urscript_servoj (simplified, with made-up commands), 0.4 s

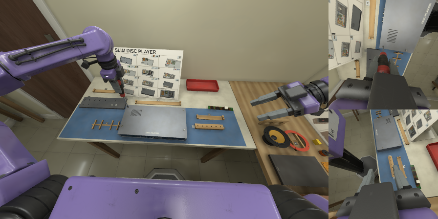R joints 126 101 76 116 -6 -115 -24, 361 -332 259, 3 71 -71, 100 -3 0, 55. L joints 128 49 61 99 -33 -106 -15, 505 236 208, 0 1 -100, -100 5 0, 30. Torso joints 665. Base. Head 2 55. Camera 121 3 589, 57 2 -82, 4 -100 0
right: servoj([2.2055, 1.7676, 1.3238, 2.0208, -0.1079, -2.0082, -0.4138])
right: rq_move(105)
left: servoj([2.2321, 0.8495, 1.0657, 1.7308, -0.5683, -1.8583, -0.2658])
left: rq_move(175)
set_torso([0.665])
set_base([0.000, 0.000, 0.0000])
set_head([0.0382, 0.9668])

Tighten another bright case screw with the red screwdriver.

right: servoj([2.2050, 1.7653, 1.3225, 2.0191, -0.1089, -2.0066, -0.4154])
left: servoj([2.0325, 0.9151, 1.3130, 1.7418, -0.6165, -2.0010, -1.3587])
left: rq_move(199)
set_base([0.000, 0.000, 0.0003])
